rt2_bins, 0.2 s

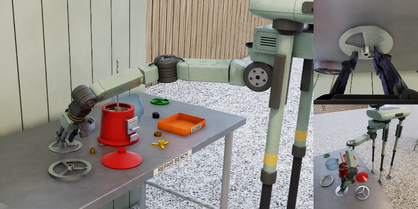R 811 422 31, 56 -10 -82, 18 98 0, 38. Base. Camera -368 1381 645, 58 -76 -30, -79 -62 2

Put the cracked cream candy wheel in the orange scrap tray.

0 128 128 128 128 128 128 166 128 128 128
